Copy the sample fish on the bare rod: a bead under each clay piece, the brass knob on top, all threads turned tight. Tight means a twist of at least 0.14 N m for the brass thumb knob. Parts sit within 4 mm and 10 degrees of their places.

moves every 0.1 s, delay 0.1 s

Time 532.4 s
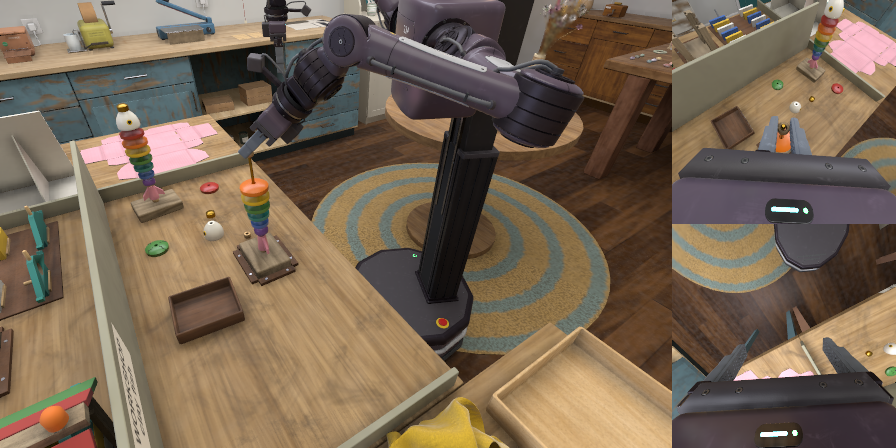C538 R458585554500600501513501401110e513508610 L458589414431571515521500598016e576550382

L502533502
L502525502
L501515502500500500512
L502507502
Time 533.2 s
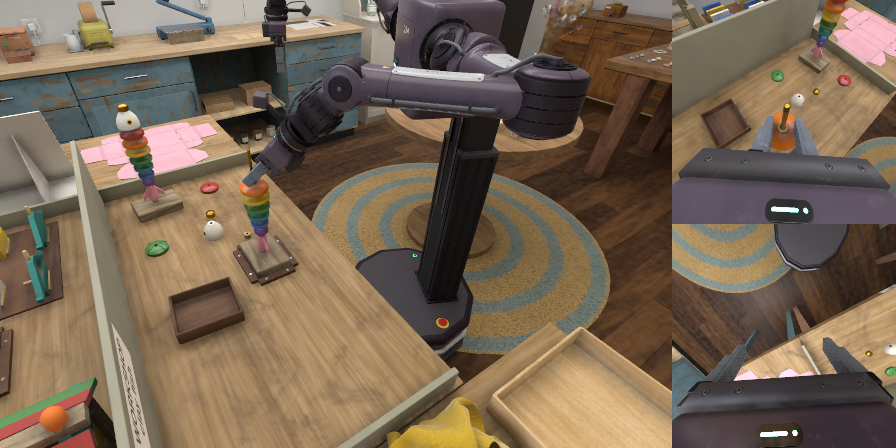C538 R458585554500600501513501401110e513508610 L458603414431571515521500598028e578547382

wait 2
L513495499
L526490497500500501540e527470508
L538486500500500501540e536462515
L541487508500500500540e535464519
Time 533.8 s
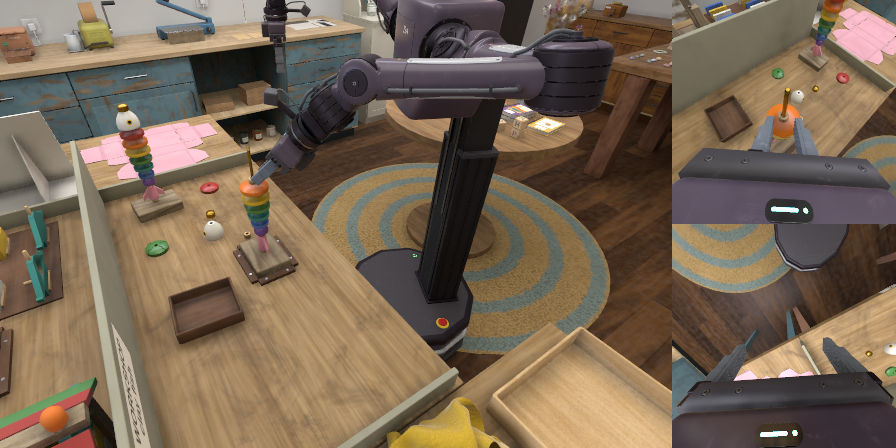C538 R458585554500600501513501401110e513508610 L465600413431570515521500598028e584540384

L525499526500500500540
L504512543500500500540
L491519550500501499535
L487520549
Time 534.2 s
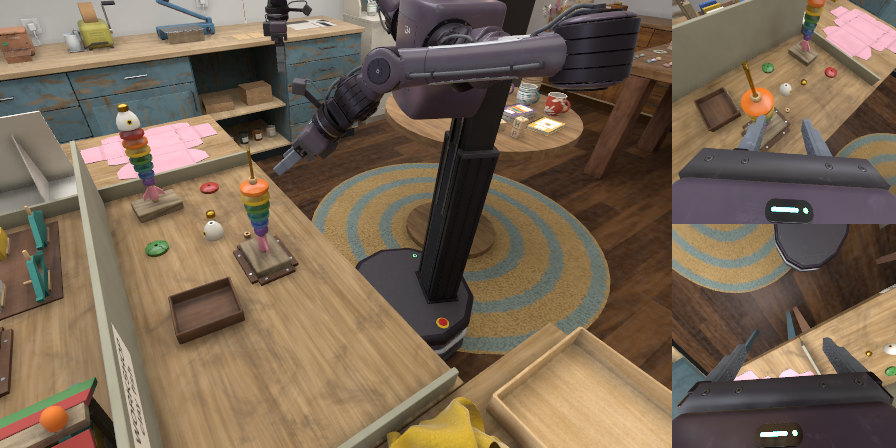C538 R459585555500600501513501401110e513508610 L473601426431570515521501598058e590533388

L483521548
L480521547
L474522544e446569509
L469524540500500500500
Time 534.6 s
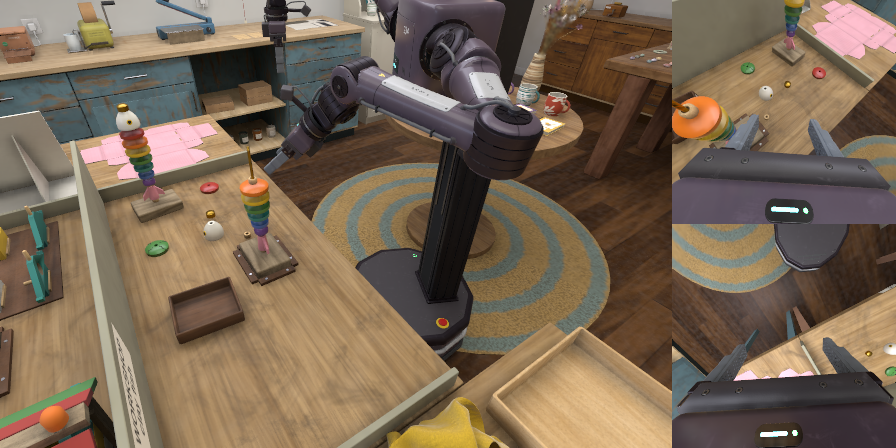C538 R458585554500600501513501401110e513508610 L464610445431571515522500598071e567563382

L466525536
R501501502 L465525532
L464525530
L463525530
